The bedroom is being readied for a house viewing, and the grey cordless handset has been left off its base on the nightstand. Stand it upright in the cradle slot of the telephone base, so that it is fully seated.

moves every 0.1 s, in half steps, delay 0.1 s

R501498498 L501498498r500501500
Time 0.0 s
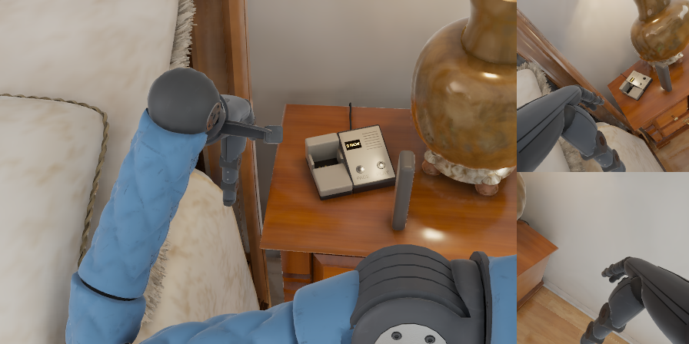C547 R702655408500600500514500599096t517487622i529606624m506607625r482607621e727635316 L482652394500600500486500401096t517513622i529394623m506393625r482393621e448653318

L510502503t500497501i500502501m500501500r500503500
L524506512501500504500t500487503i500507502m500504500r501506500
L540512521502500507500t500496501i500504501m500505500
L552518527502500507500t500497501i500505501m500503500r500504500
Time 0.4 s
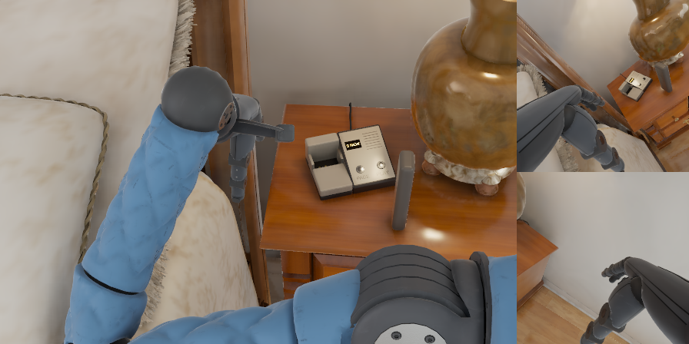C547 R702655408500600500514500599096t517487622i529606624m506607625r482607621e727635316 L486653396498600500486500401092t517505624i529399625m506396625r482398621e448651320

L561522534501500509500t500489502i499509501m500505500r500503500
L571526539503502511500t500498500i500502500m500503500
L578528539503502511500t500499499i500502499m500505500r500504500
L578528537503500511500t500502499i500499499m500501500r500505500
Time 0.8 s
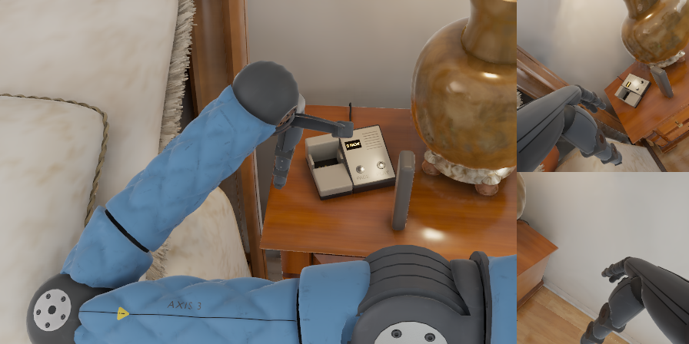C547 R702655408500600500514500599096t517487622i529606624m506607625r482607621e727635317 L500659404490599501485499401082t517500625i528404626m506401625r483401621e445637328

L578528537505500512500t500488501i500507501m500505500r500505500
L581530534503500511500t500498500i500503500m500505500r500504500e552368607
L582532532503500511500t500500499i500503500m500505500r500504500
L582532532503502509500t500502499i500501499m500505500
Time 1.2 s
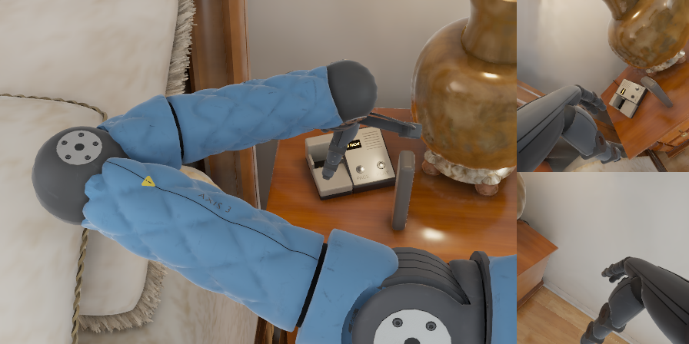C547 R702655408500600500514500599096t517487622i529606624m506607625r482607621e727635316 L518666412480598502486499401073t517496625i528409625m506406625r483407621e451607348

L582530532503502509500t500499499
R499496497 L582530532503500511500t500492500i500504500m500503500
L576528531503502511500t501482500i499510501m500506500
L566524525503502509500t500501500i500499500m500499500e583506568
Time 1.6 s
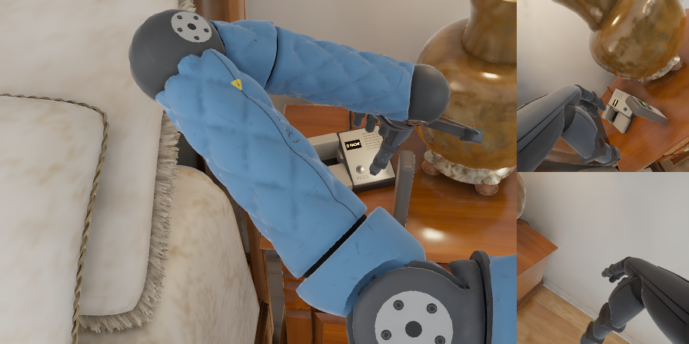C547 R702655408500600500514500599096t517487622i529606624m506607625r482607621e727635316 L536674420471596504485499401066t517493624i527412625m506411625r483409621e474593372

L551518518503500505500i500496500m500498500e555528551
L538514514501500504500e541522536
L522508509e529512522
hold
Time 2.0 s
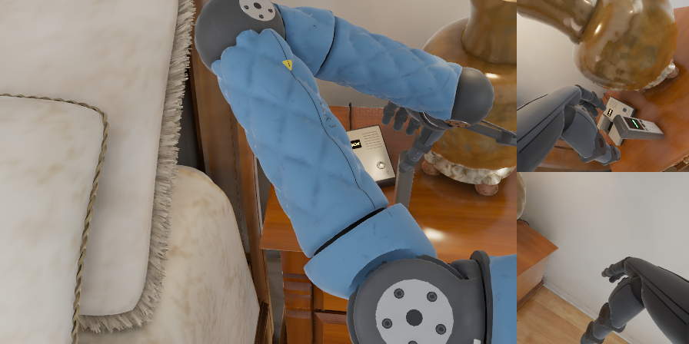C547 R702655408500600500514500599096t517487622i529606624m506607625r482607621e727635316 L546678424466594505485499401069t517495624i527410625m506410625r483409621e489595384

hold
hold
hold
L498498499502500501500
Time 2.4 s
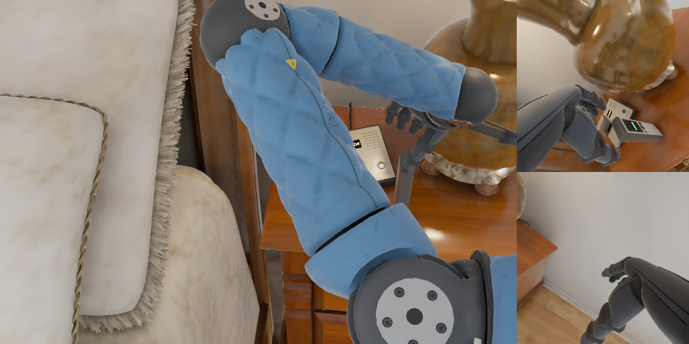C547 R702655408500600500514500599096t517487622i529606624m506607625r482607621e727635316 L547678424466594505484500401070t517496624i527410625m506410625r483409621e490596385

L501500498
L503510499
L503520499t500498500i500501500m500503500r500503500
L503530499t500497500i500499500m500501500
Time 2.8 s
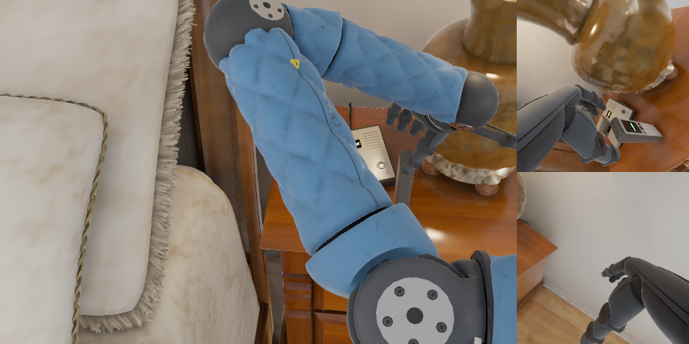C547 R702655408500600500514500599096t517487622i529606624m506607625r482607621e727635316 L547680425466594506484500401070t517496624i527410625m506410625r484410621e491596386

L503536499t500490500i500504500m500503500r500505500
L501534498t500496500i500503500m500504500
L499526497t500496500i500505500m500505500r500505500
L499518497m500505500r500504500
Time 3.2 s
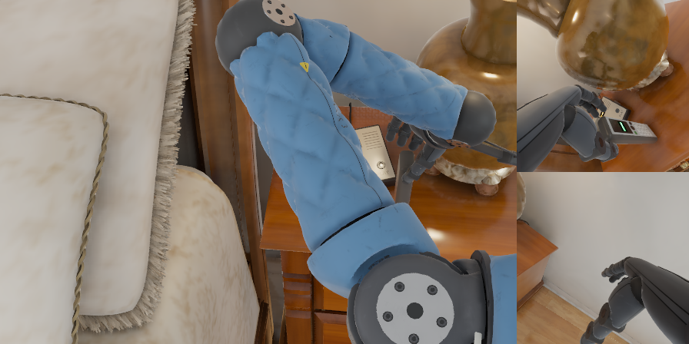C547 R702655408500600500514500599096t517487622i529606624m506607625r482607621e727635316 L548688425466594505484500401059t517489624i527413625m506414625r484415621e493600388

L499512497i500503500
L499506497i500503500
Lt500497500i500501500m500501500
Lt501488499i500505500m500504500
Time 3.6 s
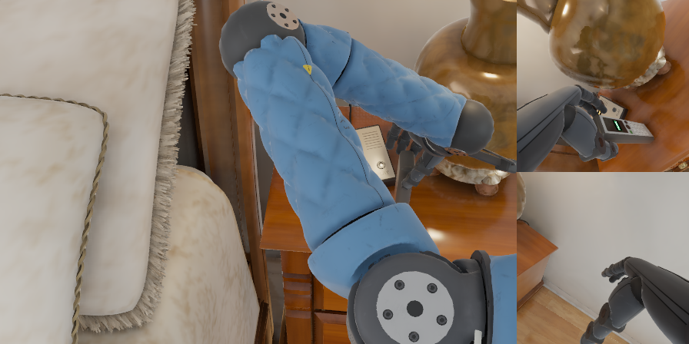C547 R702655408500600500514500599096t517487622i529606624m506607625r482607621e727635316 L548691425466594506484500401054t517488624i527417625m506418625r484418621e494602389

Lt500497500r500504500
Lt500502500i499509500m500508500r501509500
Lt499501500i499508500m500501500
Lt500488498i500504499m500501499r500504500
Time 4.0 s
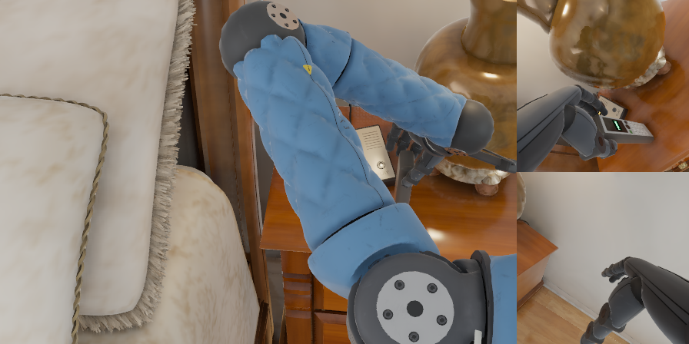C547 R702655408500600500514500599096t517487622i529606624m506607625r482607621e727635316 L548691425466594506484500401046t517485624i526424625m506424625r485424621e494602389

Lt502476495i500506498m500503498
Lt503471493i499510497m500506498
Lt503476494i499513497
Lt502476494i499516497m500510498r500502500
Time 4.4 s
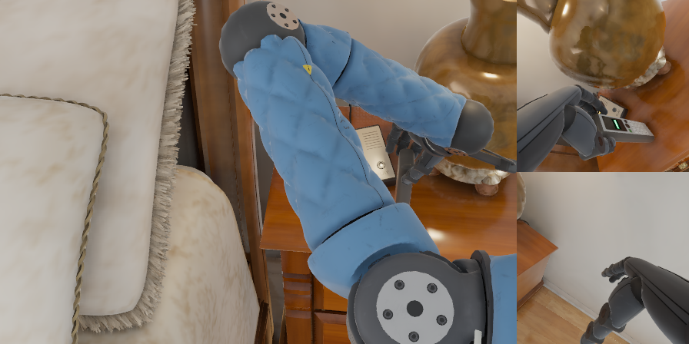C547 R702655408500600500514500599096t517487622i529606624m506607625r482607621e727635316 L548691425466594506484500401042t517479623i526422625m506421624r485426621e494602389

hold
Lt503476494
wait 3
L498494499
hold
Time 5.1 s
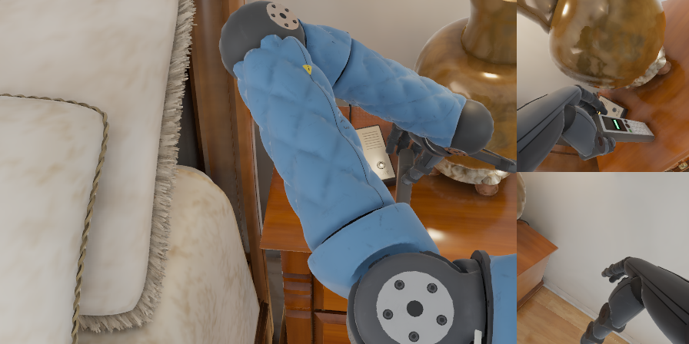C547 R702655408500600500514500599096t517487622i529606624m506607625r482607621e727635316 L548691425466594506484500401042t516480623i526422624m506422624r485428621e494602389

hold
L497494497500502500500
L495486494500506500500
L494474492502512501500
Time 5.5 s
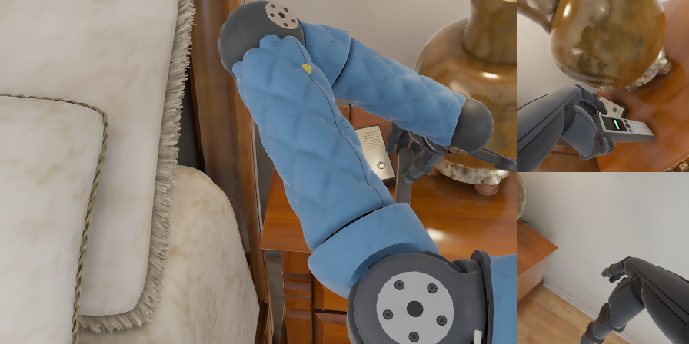C547 R702655408500600500514500599096t517487622i529606624m506607625r482607621e727635316 L548690425466594506484500401042t516480623i526422624m506422624r485428621e493602389

L491464489502520501500
L487456489500524500500
L480456496498530499500
L475462507500534500500
